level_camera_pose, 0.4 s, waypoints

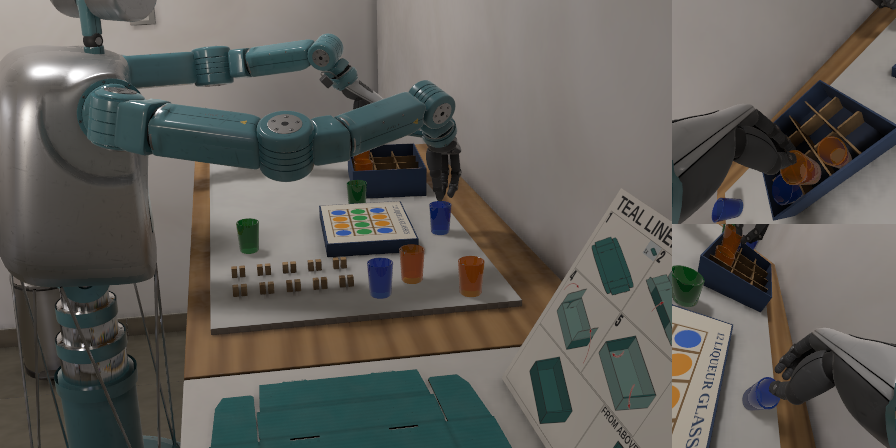R 190 523 1596, 0 100 0, 46 0 89, 14, tips 15 33 124, 21 61 125, 4 62 125. L 61 500 1934, -6 100 -1, -100 -6 -4, 0, tips 15 -40 124, 21 -52 125, 4 -52 125. Base. Camera 613, -1 34 94, 100 3 0
R548631649500600500546500589014t500500500i500500500m500500500 L515625733494600499400494496000t500500500i500500500m500500500 B500500500

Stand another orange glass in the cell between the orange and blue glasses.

R548634649500600500546500589007t500504501i500496501m501495500 L515634734494600499400494496000t500497499i500502499m500501499
